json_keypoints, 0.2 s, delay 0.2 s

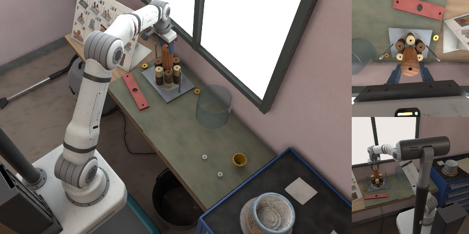R 666 252 244, 16 1 -99, -4 100 0, 48. Base. Camera 8 -555 1285, 36 41 -84, 75 -66 0
{"arm": {"points": [647.1, 251.7, 362.6, 666.9, 218.7, 244.0, 664.5, 286.2, 244.1]}, "base": [0.0, 0.0, 0.000]}

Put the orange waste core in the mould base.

{"arm": {"points": [647.6, 252.6, 309.5, 667.2, 224.5, 191.0, 665.1, 282.1, 191.0]}}
